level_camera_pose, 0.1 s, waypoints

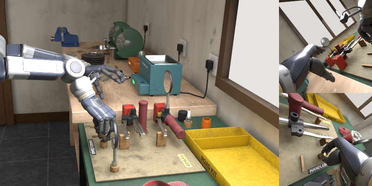R -95 496 1006, 0 100 0, 89 0 -45, 6, tips 15 36 124, 24 56 125, 6 58 125, -10 40 64, -21 39 58. L -97 419 1272, 62 71 -35, -62 71 35, 96, tips 15 12 123, 21 -106 124, 4 -106 125, -13 -107 122, -28 -104 102. Base. Camera 544, 1 32 95, 100 -4 0
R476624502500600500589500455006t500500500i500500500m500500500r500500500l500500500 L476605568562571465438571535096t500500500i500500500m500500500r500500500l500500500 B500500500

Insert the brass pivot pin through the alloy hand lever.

R476622502500600500590500456000t501508497i499495498m500496498r500500497l501501498
